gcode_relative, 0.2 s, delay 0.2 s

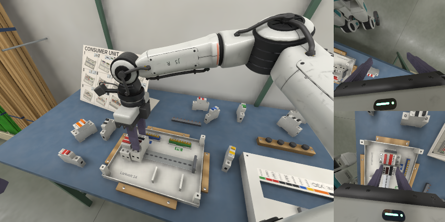R 448 -19 82, -6 4 -100, 84 -54 -7, 44. L 360 353 163, 0 0 -100, 0 100 0, 128. Base. Camera 150 -25 473, 71 -23 -67, -30 -95 0

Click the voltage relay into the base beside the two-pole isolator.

T1 G91 G1 X-2.6 Y1.7 Z-3.0 A-1.8 B-2.3 C0.0 S34.5
